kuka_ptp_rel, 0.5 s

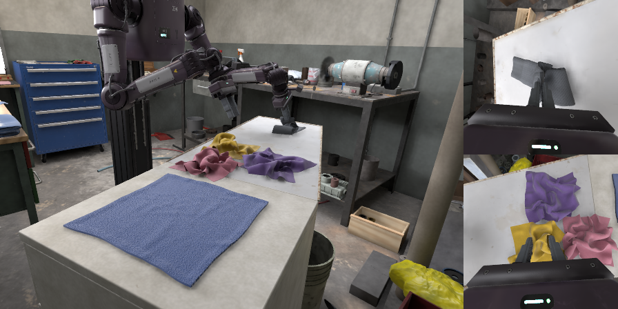R joints 4 9 -23 119 -36 -93 61, 473 -81 945, 48 0 -88, 0 -100 0, 33. L joints 24 19 -13 82 -49 -96 49, 570 306 877, 19 43 -88, -5 -90 -44, 4. Torso joints 786. Base. Camera 910 -1006 1160, -40 85 -34, 90 44 4

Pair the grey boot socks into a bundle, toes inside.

L: PTP_REL {A1 5.27, A2 1.87, A3 -16.68, A4 -6.07, A5 6.17, A6 -3.05, A7 7.96}
L: GRIP(4.5)
